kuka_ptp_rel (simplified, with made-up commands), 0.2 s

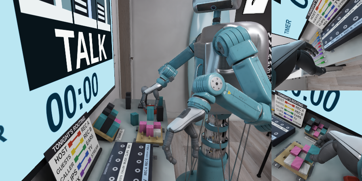R joints 55 10 -85 111 13 -84 99, 382 103 138, -2 36 -93, 100 4 0, 30, tips 15 24 124, 21 69 125, 4 69 125. L joints -20 23 45 134 19 -86 -2, 266 541 165, -14 32 -94, -92 -40 0, 58, tips 15 -10 124, 21 -83 125, 4 -84 125. Torso joints 337. Base. Camera 344 987 482, 13 -95 -27, -99 -13 -1

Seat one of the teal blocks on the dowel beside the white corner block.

R: PTP_REL {A1 0.36, A2 0.16, A3 0.14, A4 0.08, A5 0.85, A6 -0.01, A7 -0.67}
R: GRIP(15.2)
